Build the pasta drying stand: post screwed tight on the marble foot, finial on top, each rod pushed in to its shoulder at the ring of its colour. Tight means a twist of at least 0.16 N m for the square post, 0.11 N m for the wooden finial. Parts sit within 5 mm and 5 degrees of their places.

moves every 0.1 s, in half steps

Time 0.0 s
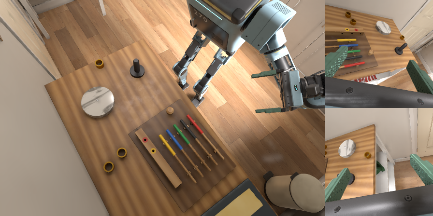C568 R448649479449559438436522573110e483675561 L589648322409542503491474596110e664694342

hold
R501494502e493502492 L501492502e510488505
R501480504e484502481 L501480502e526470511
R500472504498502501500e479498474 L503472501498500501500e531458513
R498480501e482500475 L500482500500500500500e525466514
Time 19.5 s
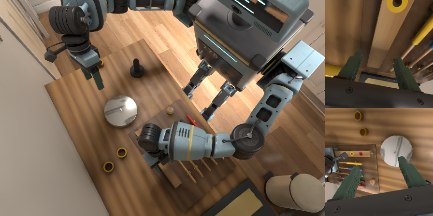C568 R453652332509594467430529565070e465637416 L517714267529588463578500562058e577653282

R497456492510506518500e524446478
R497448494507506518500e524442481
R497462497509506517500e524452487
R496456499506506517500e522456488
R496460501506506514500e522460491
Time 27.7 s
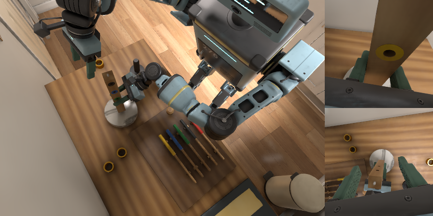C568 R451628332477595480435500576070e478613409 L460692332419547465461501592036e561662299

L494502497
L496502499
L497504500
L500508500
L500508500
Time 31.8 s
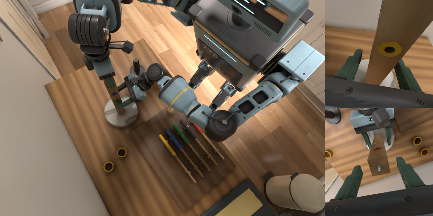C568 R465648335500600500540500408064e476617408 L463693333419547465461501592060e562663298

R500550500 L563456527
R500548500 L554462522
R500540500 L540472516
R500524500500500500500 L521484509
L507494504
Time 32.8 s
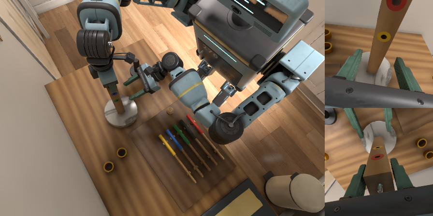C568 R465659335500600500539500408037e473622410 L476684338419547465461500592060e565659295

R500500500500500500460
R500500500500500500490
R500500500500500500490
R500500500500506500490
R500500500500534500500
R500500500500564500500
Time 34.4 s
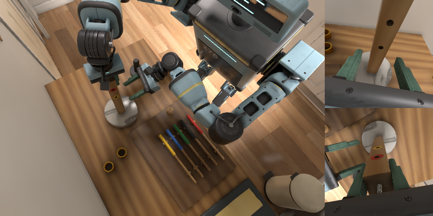C568 R465659334499600498407498463036e475618411 L476684338419547465461500592060e565659295

R503500503501582501500
R503500503501582501500
R504500501501580501500
R504502501501580501500
R504502501500580500500
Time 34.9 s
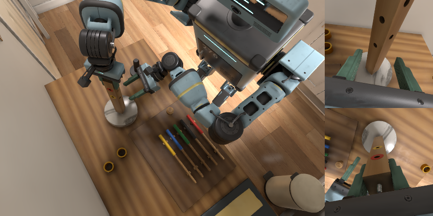C568 R464659334496600498407497538036e476615411 L476684338419547465461500592060e565659295

R503502500500580500500
R503502500501580501500
R506502500501580501500
R504502501501580501500
R504502501501578501500
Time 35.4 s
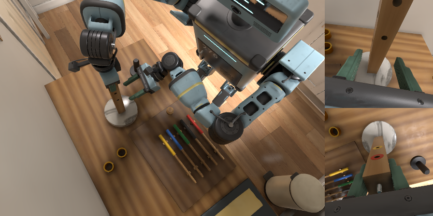C568 R464659335495600500458498591036e478612411 L476684338419547465461500592060e565659295

R504502501501580501500
R504502499501580501500
R504502499501580501500
R503502500501580501500
R503502500503580500500
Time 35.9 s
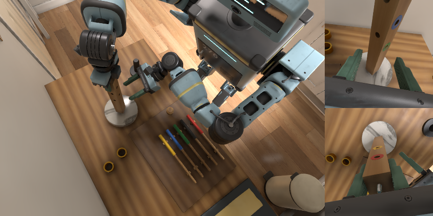C568 R464659335495600501532500595036e480609410 L476684339419547465461500592060e565659295

R504502499503580500500
R506502500503580500500
R503502500503580500500
R503502500503578500500
R504502499503552500500
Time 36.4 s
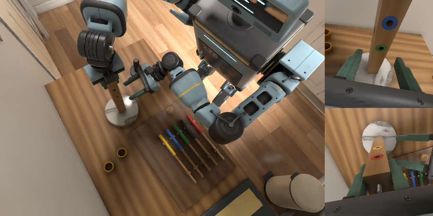C568 R464659335497600503588501548036e483607409 L476684339419547465461500592060e565659295

R503502497503522500500
hold
hold
R501500499501498499522
hold
hold
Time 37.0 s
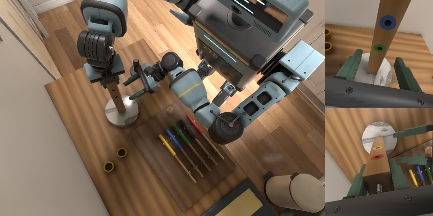C568 R464659336497600504592501539036e483606408 L476684339419547465461500592060e565659295

hold
hold
hold
R500502500500496500500
R500500500499460499500e485516505 L513506498500502497500
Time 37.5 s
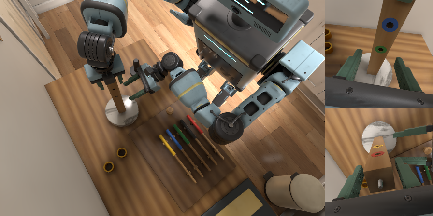C568 R465659335497600504592501540058e483607408 L476684338419547465461500592060e565659295

R499500499499416499500 L528512497501504493500
R499502499497392500500 L548520493503508486500
R500500497497386500500 L563526492505510480500e536498463
R500498500497386500500 L576532490507512479500e546498455
R500500500499386499500 L582534487508514477497
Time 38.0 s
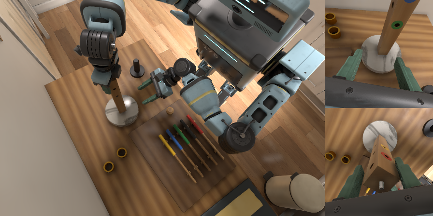C568 R465659335496600500511501599058e478612411 L492691336425561475470502595059e573659286

R499502499499386499500 L585538487508514474500
R499502499499386499500 L585536487507514473500
R500500500499386499500 L585536490505514474500
R500500500499386499500 L583536488507514476500e556502465
R500500500499386501500e493512499 L571540490507510479500
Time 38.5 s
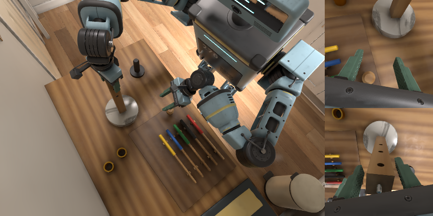C568 R465659335499600498418500558058e474618412 L515700333438578488482501598057e588661275

R500500500499386501500 L555544492505508483500
R500500500500386500500 L537548496503506489500
R500502500500386500500 L521550498501504493500
R500500500499386501500 L510544498
R500500500499386501500e496512499 L504536499501500499500
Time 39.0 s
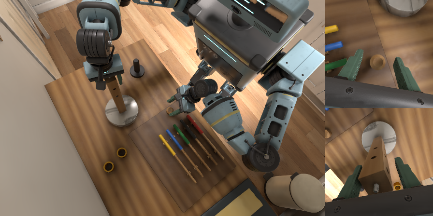C568 R465659335500600498410499456058e472622411 L522713332444582492486500599057e595667272

R499502501500386500500 L500522500
R500502500500386500500
R500502500499386501500
R500500500499386501500e499508499
R499500501499386501500
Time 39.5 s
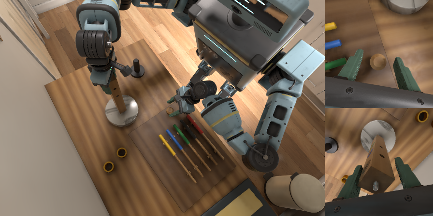C568 R465660335501600500495500400058e471625410 L522715332444582492486500599057e595669272

R500500500499388501500
R500502500499424501500
R500500500500470500500
R500498500500494500500
R500500500
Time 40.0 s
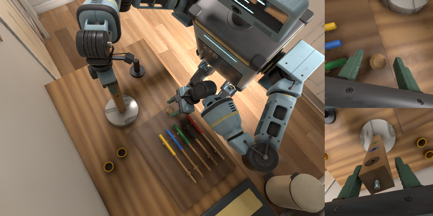C568 R465660335500600500540500408058e471627409 L522715332444582492486500599057e595669272

R500500500500500500460
R500500500500502500460
R500500500500502500460
R500500500500500500490
R501500499499502499490
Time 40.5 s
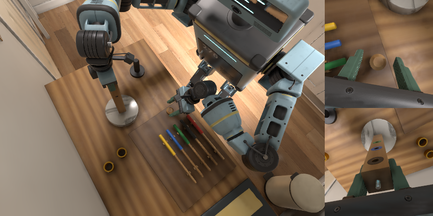C568 R465660335500600501539500408036e471627409 L522715332444582492486500599057e595669272

R501500499499526499490
R501500499500558500490
R501500499500576500500
R501500499501582501500
R501500499501582501500
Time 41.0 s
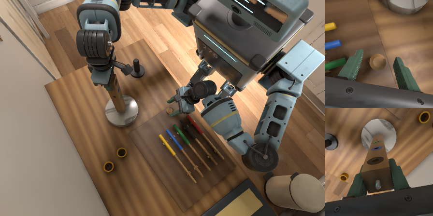C568 R465660335500600500482500402036e471626410 L522715332444582492486500599057e595669272

R501500499503580500500
R499500499503582500500
R500502500503582500500
R500502500500582500500
R500502500500582500500
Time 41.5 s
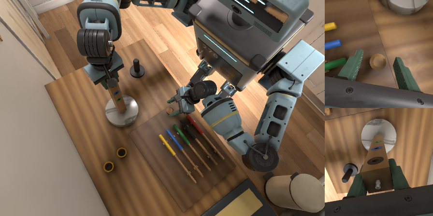C568 R465660336500600500419500441036e471625411 L522715332444582492486500599057e595669272

R500502497500582500500
R500500497500580500500
R500502500500580500500
R500502500499582501500
R499502499500582503500
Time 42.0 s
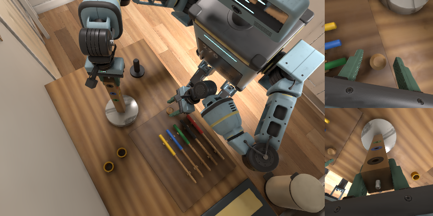C568 R465660336499600499401499512036e472623412 L522715332444582492486500599057e595669272

R497500497501582501500
R497500500500582503500
R499502501500582503500
R497502503501582501500
R497502500501582501500
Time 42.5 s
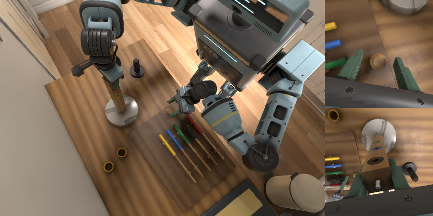C568 R466660336498600499436499577036e472621413 L522715332444582492486500599057e595669272

R499502501501582501500
R497502503501582501500
R497502503501582501500
R499502504501582501500
R499502504501582501500
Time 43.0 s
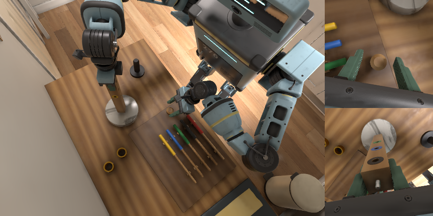C568 R466660336497600500506500600036e474618412 L522715332444582492486500599057e595669272

R499502504503582500500
R499502504503582500500
R500502506503582500500
R501502504503582500500
R501502504503580500500
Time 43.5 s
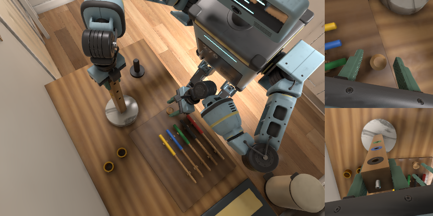C568 R466660336497600500568502574036e475616412 L522715332444582492486500599057e595669272

R500502503503580500500
R501502504504560499500
R501502504504528499500
hold
R503502506503502500500
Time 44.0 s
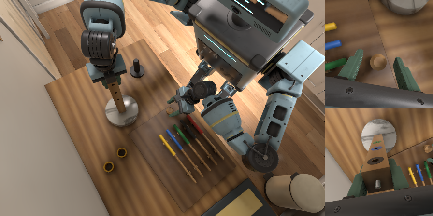C568 R466660335497600501592502540036e476614411 L522715332444582492486500599057e595669272

hold
R501500501500500500500
hold
hold
hold
hold
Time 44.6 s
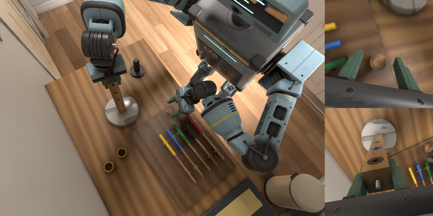C568 R466660335497600501592502539036e476614411 L522715332444582492486500599057e595669272

R501500501500500500522
hold
hold
hold
R499500501501478499500 L500508500
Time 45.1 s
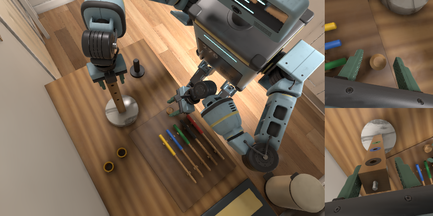C568 R466660335497600501591502541058e476614411 L522715332444582492486500599057e595669272

R500502503501434499500 L499526501
R500502503500400500500 L497540503
R499502501499388501500 L496542504
R500500500497386500500 L497538503
R501500499499384499500 L499532501
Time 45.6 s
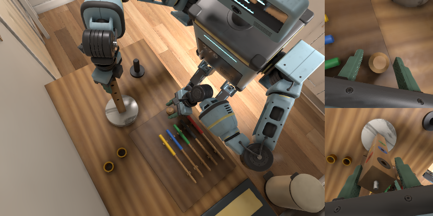C568 R466660336497600499520501598058e474619412 L521725333444582492486500599057e595675274

R500500500500386500500e494510503 L500524500500500500460
R500500500500386500500 L500512500500500500460
R500500500497386500500 L500502500500500500460
R499502499497386500500 L501498501500500500461
R500500500499386501500
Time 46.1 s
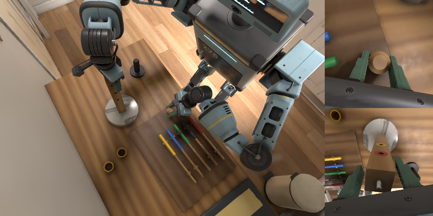C568 R466660336499600498424501565058e471623413 L521727333444582492486500599035e596677274

R500500500500386500500 L500500500
R500500500500386500500
R500500500499386501500e497510497
R500500500499386501500
R500500500499386501500
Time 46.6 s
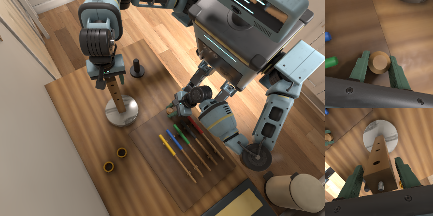C568 R466660336500600499407500464058e470626411 L521727333444582492486500599035e596677274

R500500500499386501500
R500500500499386501500
R501500501497384500500e499504499
R500502500497384500500 Le499492499
R500500500499386501500
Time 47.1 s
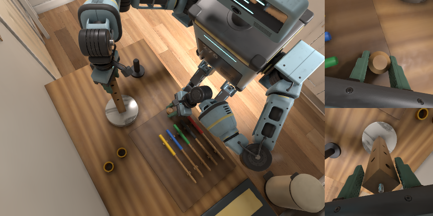C568 R466660336501600499487499401058e470629411 L521727333444582492486500599035e596677274

R500500500499386501500
R500502500499408501500 L500502500
R500500500500452500500
hold
R500500500
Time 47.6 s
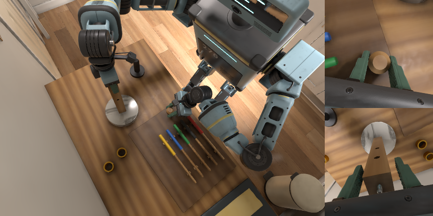C568 R467660336501600500539499408058e470631410 L521727333444582492486500599035e596676274

hold
R500500500500500500460
R500500500500500500460
R500500500500500500460
R500500500500500500460
hold
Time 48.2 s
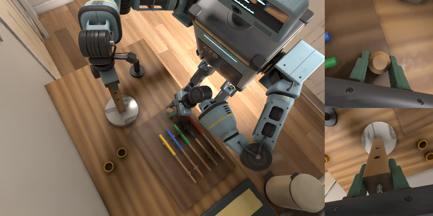C568 R467660336501600501539500408036e470631409 L521727333444582492486500599035e596676274

hold
R500500500499516499500
R500500500500548500500
R500500500500572500500
R500500500500580500500
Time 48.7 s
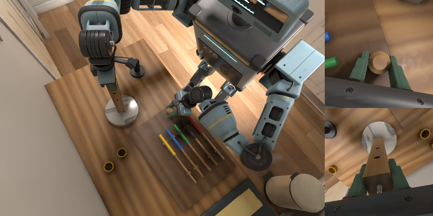C568 R467660336501600500510500400036e470630410 L521727333444582492486500599035e596676274

R499500501501580501500
R499500501503580500500
R500500503503580500500
R500500503503580500500
R501500504503580500500
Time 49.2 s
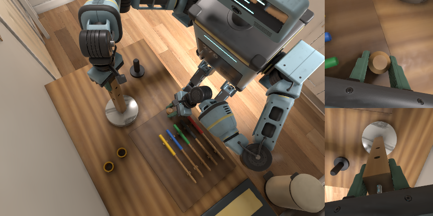C568 R466660335500600499445499416036e470629410 L521727333444582492486500599035e596676274

R501500504503580500500
R503500503501580499500
R503500503500580500500
R503500503500580500500
R501500501500582500500
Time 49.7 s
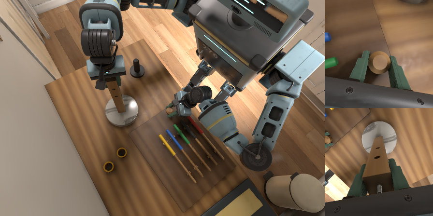C568 R466660335498600497401498484036e470627411 L521727333444582492486500599035e596676274

R501500501501582501500
R503500500501580501500
R503500503501580501500
R504500501501580501500
R503500500501580501500
